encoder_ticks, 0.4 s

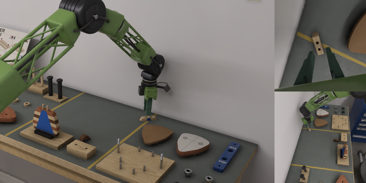R joints 6 56 75 0 50 -144, 1030 -97 38, -1 1 -100, -67 -75 0, 32. Torso joints 684. Base. Camera -346 -1028 883, 74 53 -41, 60 -80 4
2114,2689,2898,2053,2614,406,32,684,0,0,2048

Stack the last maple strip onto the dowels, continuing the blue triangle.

2114,2702,2886,2047,2604,401,32,684,0,0,2048
